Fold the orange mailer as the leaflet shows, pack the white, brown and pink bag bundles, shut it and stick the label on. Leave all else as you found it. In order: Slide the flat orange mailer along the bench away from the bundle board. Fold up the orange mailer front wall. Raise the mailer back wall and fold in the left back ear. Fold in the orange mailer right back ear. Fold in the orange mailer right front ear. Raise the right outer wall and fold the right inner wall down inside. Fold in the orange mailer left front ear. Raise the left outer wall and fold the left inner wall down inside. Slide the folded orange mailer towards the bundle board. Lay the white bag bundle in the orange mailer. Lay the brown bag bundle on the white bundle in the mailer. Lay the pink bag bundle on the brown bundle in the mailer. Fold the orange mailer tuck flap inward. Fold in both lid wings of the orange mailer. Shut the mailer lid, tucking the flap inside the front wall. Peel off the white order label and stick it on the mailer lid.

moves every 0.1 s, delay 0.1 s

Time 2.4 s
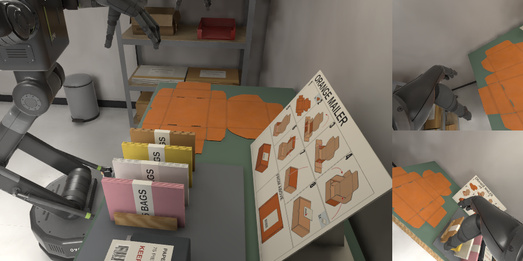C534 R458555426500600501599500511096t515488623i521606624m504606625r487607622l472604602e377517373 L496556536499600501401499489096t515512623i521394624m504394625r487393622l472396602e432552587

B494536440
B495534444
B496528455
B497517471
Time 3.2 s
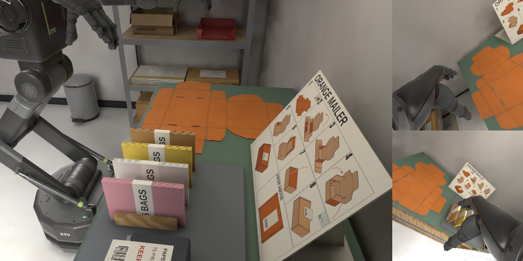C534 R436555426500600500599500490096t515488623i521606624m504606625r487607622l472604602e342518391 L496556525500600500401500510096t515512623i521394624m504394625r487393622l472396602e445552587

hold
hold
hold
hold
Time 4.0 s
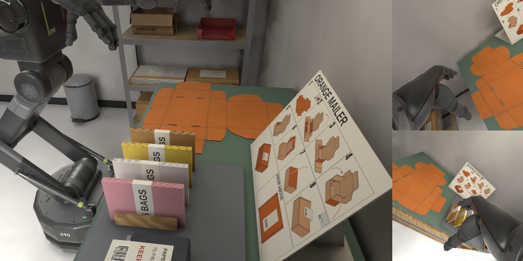C534 R436555426500600500599500490096t515488623i521606624m504606625r487607622l472604602e342518391 L496556525500600500401500510096t515512623i521394624m504394625r487393622l472396602e445552587

Li497500500m500530494r500525500l501510505
Li495500500m501552474r501555484l504540505
Lm502550454r502558458l507562483
Li497500500m502528458r502536447l506550456
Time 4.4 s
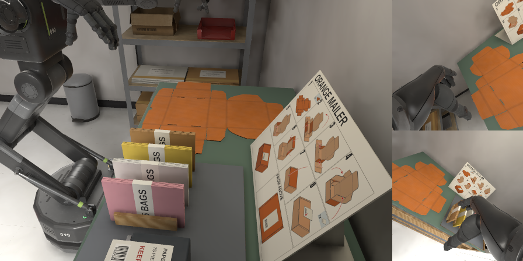C534 R435555426500600500599500490096t515488623i521606624m504606625r487607622l472604602e342518391 L496556526500600500401500510080t515512623i517395624m505440608r488438613l475425609e445552587

Ll503522457
Ll500501478
Lr500499497l500500494
R501504499 L500505502r500500499l501500498
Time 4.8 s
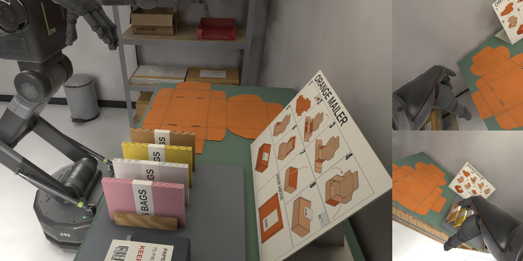C534 R435555426500600500599500490096t515488623i521606624m504606625r487607622l472604602e342518391 L496556525500600500401500510071t515512623i515395624m506456575r490460567l479462564e445552587

R505524487 L504526504500500502500l501500498
R510544476 L508546505500500503500l501500498
R513553471 L509555506500500504500l500500498
R514553471e502535491 L509556506500499504500
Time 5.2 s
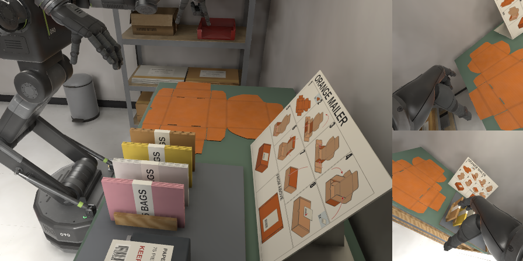C534 R439568419500600501599500490096t515488623i521606624m504606625r487607622l472604602e343527387 L498569527497600501401497510072t515512623i515395624m506456575r490460566l479462561e445559589

R514552475e503523495 L509557507500499504500
R516548479500499500500e508526495 L509555508500500503500l500499499
R521540487501498501500 L508551507500500503500
R525533494501497501500e529576499 L507548505500500503500
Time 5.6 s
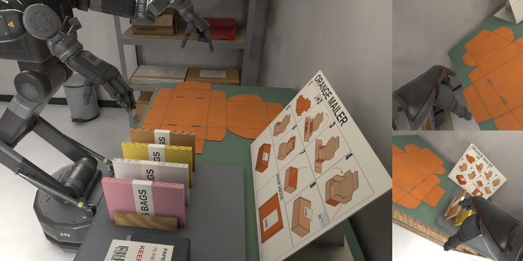C534 R446590408500600501600501491096t515488623i521606624m504606625r487607622l472604602e346541384 L502594529491600501401490510072t515512623i515395624m506456575r490460566l479461560e442572592

R531528503503496502500e539578508 L507546504500500503500
R540522514504493503500 L507546504500500502500
R547518524504491504500 L506543504500500501500
R551518529505491505500 L505538503e495512498
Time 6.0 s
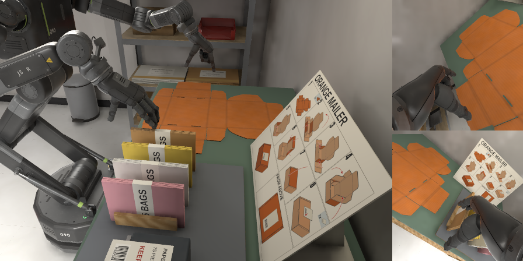C534 R461601410496600506600504499096t515488623i521606624m504606625r488608621l472604602e363573387 L505615530486599501401486510072t515512623i515395624m506456575r490460566l478461559e439581593

R554518531506491505500 L504527501
R553515530506491504500 L501510500
R550516528506491504500
R545518525505492503500
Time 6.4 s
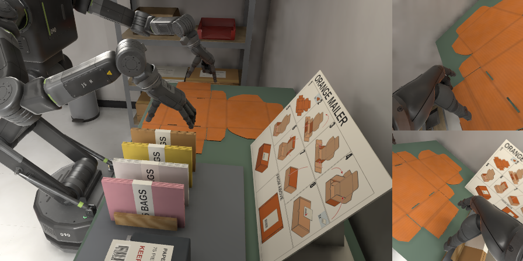C534 R484610424486598514598512514096t515488623i521606624m504606625r488607622l472604602e391584401 L506624531486599501401486509072t515512623i515395624m506456575r490460566l478461559e437585592

R533524518503495502500
R519531509502498500500
R507525502501500499500
R501511499
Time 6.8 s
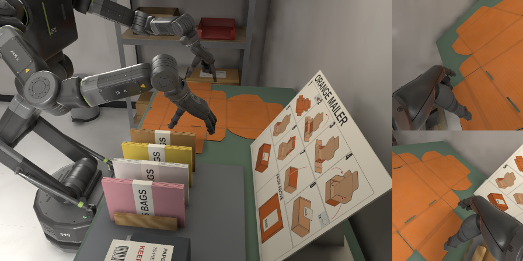C534 R497622430481597517596515522096t515488623i521606624m504606625r488607622l472604602e406585413 L506624531486599501401486509072t515512623i515395624m506456575r490460566l478461559e437585592

hold
hold
hold
hold
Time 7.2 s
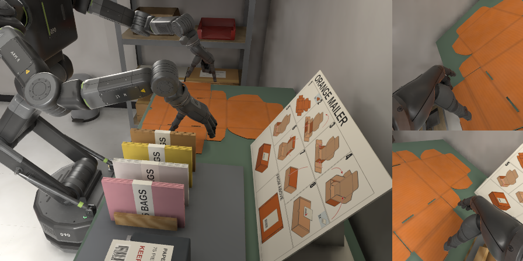C534 R497623430482597517597514522096t515488623i521606624m504606625r488607622l472604602e406586414 L506624531486599501401486509072t515512623i515395624m506456575r490460566l478461559e437585592

R499498501
R498497502 L499498502
hold
R499498501
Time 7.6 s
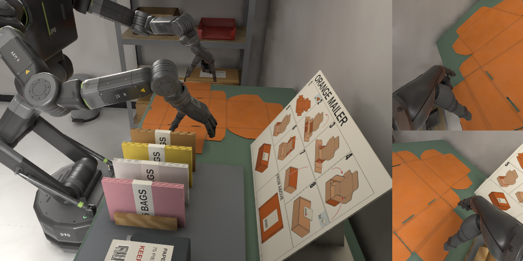C534 R497623430482597517597514522096t515488623i521606624m504606625r488607622l472604602e406586414 L506624531486599501401486509072t515512623i515395624m506456575r490460566l478461559e437585592

hold
hold
hold
hold
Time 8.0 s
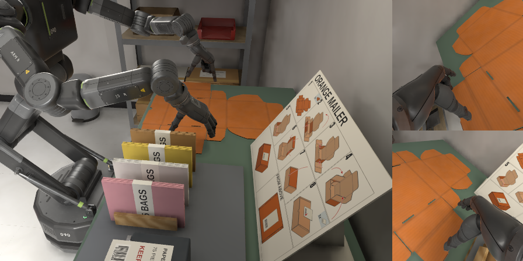C534 R497623430482597517597514522096t515488623i521606624m504606625r488607622l472604602e406586414 L506624531486599501401486509072t515512623i515395624m506456575r490460566l478461559e437585592

hold
hold
R499509502 L498509503
R499519503 L497519505
R498520503 L498521505
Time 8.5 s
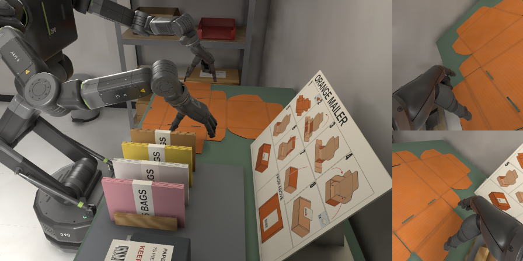C534 R497624430482597517597514522096t515488623i521606624m504606625r488607622l472604602e406587414 L506625531486599501401486510072t515512623i515395624m506456575r490460566l478461559e436585593

R498516503 L498517504
R498511502 L498512502
R498507502 L498508501
R498505502
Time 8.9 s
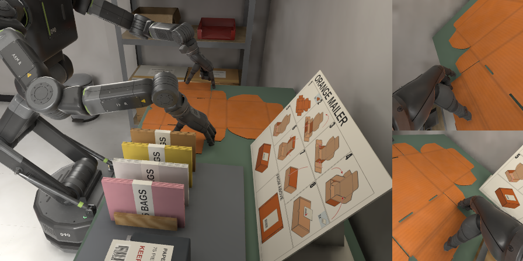C534 R497632431483597517597514522096t515488623i521606624m504606625r488607622l472604602e405590416 L505633533486599501401486509072t515512623i515395624m506456575r490460566l478461559e434589593

L499503501
hold
L499502501i501500500
hold
Rm500501501
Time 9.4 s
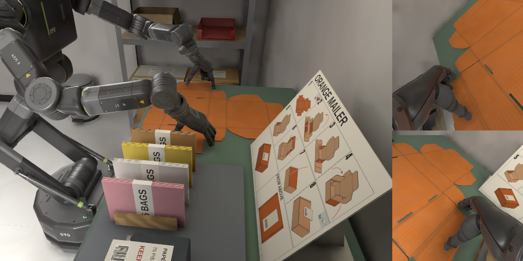C534 R497632431484597517597512521096t515488623i521606624m504606625r488607622l472604602e404590416 L505634533487599501401487509072t515512623i515394623m506456575r490460566l478461559e434589593

R495502505 L496501501
R492501509 L493499502
R488501514 L489499506i501502501
R484501516 L485499510
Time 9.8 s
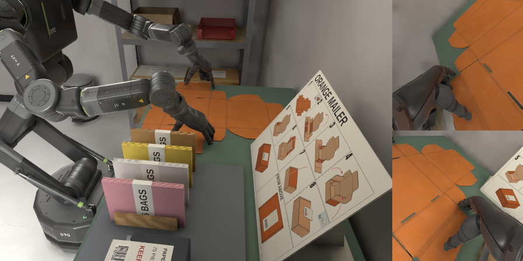C534 R495632433484597517597512521096t515488623i521606624m503608625r488607622l472604602e403591415 L504634533487599501401487510073t515512623i515392623m506456575r490460566l478461559e434590594

R482501517 L484499514i501503501
R483502518m501497501 L484499516
R482502519 L483500518i500503501
R480501519m501496501 L483500518
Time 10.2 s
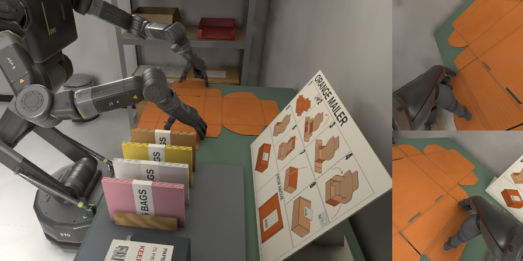C534 R489632440484597517597512521096t515488623i521606624m503609625r488607622l472604602e398594413 L497634539487599501401487510072t515512623i517394623m506456575r490460566l478461559e430591601

R479502521 L482500520e490499523
R478502522m501495501 L481500521i499503500
R478501522 L480500521
R478501522e491503496 L480500521i499504501
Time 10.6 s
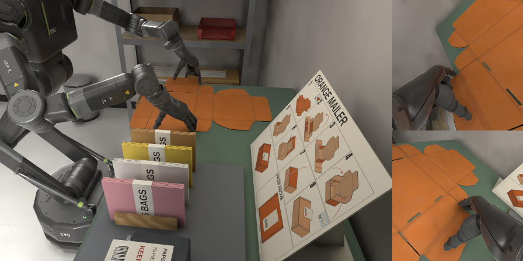C534 R481632448484597517597512521096t515488623i521606624m504608625r488607622l472604602e393597411 L489634547487599501401487510072t515512623i516395623m506456575r490460566l478461559e425592612

R479502521m501496501 L482499520i499501501
R479502520 L483499519i500498500
R481502518 L484499517
R483501516 L485499515
